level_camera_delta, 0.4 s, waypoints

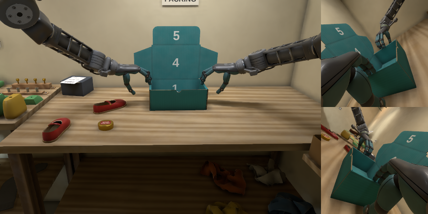R 221 311 1018, -43 88 19, -85 -46 25, 64, tips 15 7 124, 21 86 125, 3 88 126, -12 86 121. L -86 311 1008, 42 89 21, -83 46 -30, 67, tips 15 -8 124, 21 -88 125, 5 -90 124, -12 -86 122. Base. Camera 397, 0 37 93, 100 0 0

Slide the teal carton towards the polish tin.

R502502497497500495480t500500500i500492500m501485498r499500501 L497526497497499505490t500501500i500506501m497510503r500501500 B500500500
